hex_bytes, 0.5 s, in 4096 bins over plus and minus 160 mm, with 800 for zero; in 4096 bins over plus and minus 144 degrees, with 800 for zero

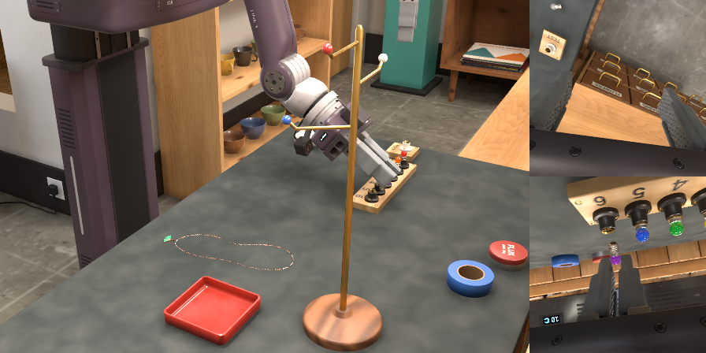R 188 462 918, 70 57 -42, 51 0 86, 10. L 272 324 1263, 0 100 -1, 26 1 97, 94. Camera 526, 0 45 89, 100 1 0

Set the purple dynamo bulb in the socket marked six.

8817FD8598027FA7D6EB5801801800800800800000
